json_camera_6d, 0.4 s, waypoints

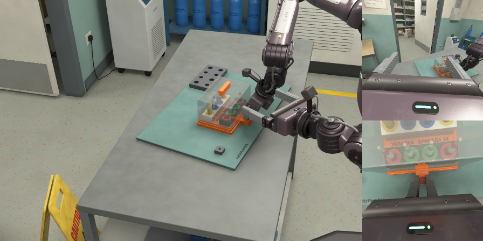R 237 -21 1775, -34 61 72, 49 -54 69, 15. L 207 -46 1257, -62 -38 69, 78 -38 50, 110. Base. Camera 1087, -5 -81 -59
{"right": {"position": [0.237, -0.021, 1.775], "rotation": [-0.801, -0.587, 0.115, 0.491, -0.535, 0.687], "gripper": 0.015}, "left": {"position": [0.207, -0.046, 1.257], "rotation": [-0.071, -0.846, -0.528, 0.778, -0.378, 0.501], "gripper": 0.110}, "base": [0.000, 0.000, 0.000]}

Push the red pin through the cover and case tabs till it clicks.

{"right": {"position": [0.237, -0.010, 1.783], "rotation": [-0.806, -0.579, 0.124, 0.490, -0.534, 0.689], "gripper": 0.000}, "left": {"position": [0.205, -0.046, 1.258], "rotation": [-0.073, -0.847, -0.526, 0.778, -0.378, 0.501], "gripper": 0.110}, "base": [0.000, 0.000, 0.000]}
